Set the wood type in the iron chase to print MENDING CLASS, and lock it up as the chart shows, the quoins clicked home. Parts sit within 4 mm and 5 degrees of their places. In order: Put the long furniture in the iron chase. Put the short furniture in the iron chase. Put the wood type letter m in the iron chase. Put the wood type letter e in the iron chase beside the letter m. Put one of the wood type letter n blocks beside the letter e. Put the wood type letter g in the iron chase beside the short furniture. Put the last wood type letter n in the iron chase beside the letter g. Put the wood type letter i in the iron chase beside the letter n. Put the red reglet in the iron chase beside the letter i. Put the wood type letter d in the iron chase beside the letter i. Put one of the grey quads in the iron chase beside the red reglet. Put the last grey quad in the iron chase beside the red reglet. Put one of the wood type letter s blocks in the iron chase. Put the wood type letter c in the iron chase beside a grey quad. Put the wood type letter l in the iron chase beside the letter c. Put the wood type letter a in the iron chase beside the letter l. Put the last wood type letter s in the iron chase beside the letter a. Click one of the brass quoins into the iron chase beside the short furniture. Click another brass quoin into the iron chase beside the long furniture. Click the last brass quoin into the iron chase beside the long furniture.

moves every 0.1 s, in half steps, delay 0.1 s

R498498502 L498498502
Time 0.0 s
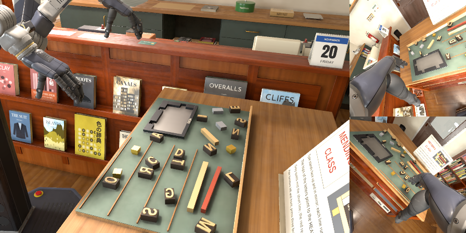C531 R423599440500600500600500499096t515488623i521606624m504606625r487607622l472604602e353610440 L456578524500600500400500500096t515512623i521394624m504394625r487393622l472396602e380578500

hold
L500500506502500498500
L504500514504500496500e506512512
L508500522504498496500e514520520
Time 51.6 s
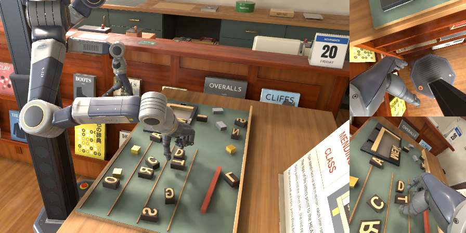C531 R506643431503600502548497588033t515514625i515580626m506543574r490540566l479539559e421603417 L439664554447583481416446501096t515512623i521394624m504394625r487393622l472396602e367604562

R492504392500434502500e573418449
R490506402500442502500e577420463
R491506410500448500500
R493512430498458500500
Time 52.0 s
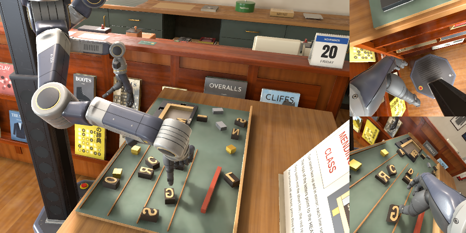C531 R504645409501600504504496600033t515514625i515580626m506543574r490540566l479539559e438587410 L439664554447583481416446501096t515512623i521394624m504394625r487393622l472396602e367604562

R495518452498472502500
R494516476498484502500
R496506492
hold
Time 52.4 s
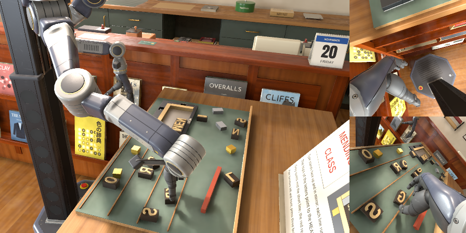C531 R504648402500600504490496599033t515514625i515580626m506543574r490540566l479539559e447582412 L439664554447583481416446501096t515512623i521394624m504394625r487393622l472396602e367604562

hold
hold
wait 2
R498498504
hold
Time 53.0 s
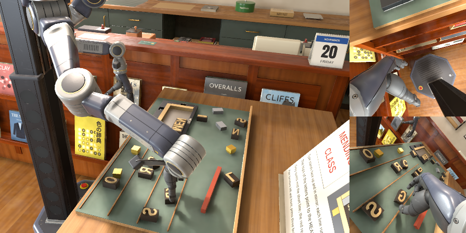C531 R504648402500600503490497599033t515514625i515580626m506543574r490540566l479539559e447582412 L439664554447583481416446501096t515512623i521394624m504394625r487393622l472396602e367604562

hold
R494506504
R492512506
R494514504498500500500
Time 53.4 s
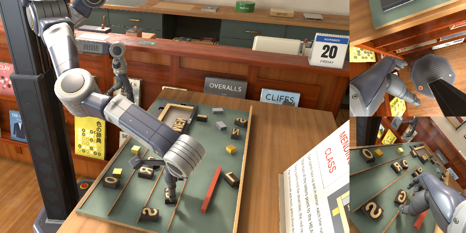C531 R503649403500600503490497599033t515514625i515580626m506543574r490540566l479539559e447583412 L439664554447583481416446501096t515512623i521394624m504394625r487393622l472396602e367604562

R496514502
R498512502
R498508502
R498504502
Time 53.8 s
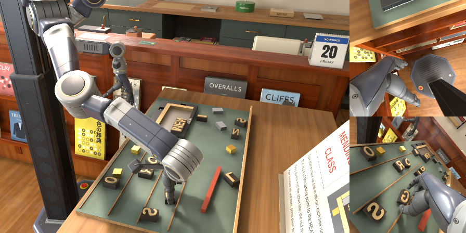C531 R503652403500600503490497599033t515514625i515580626m506543574r490540566l479539559e447584413 L439664554447583481416446501096t515512623i521394624m504394625r487393622l472396602e367604562

hold
hold
hold
Rt500505500i500495500
hold
